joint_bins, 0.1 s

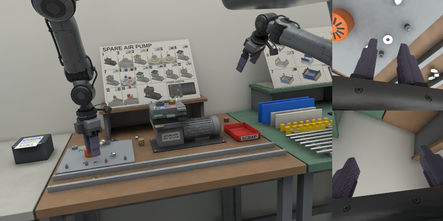R joints -19 2 5 138 -2 -81 -15, 416 -287 1135, 60 -8 -79, -17 96 -23, 94. L joints 72 51 -119 75 -45 -1 -143, 448 424 911, 0 -1 -100, -98 -18 0, 33. Torso joints 642. Base. Camera -491 621 1268, 85 -46 -24, -49 -87 -9

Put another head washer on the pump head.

128 128 128 128 128 128 128 255 123 124 128 121 132 130 127 89 128 128 128 128
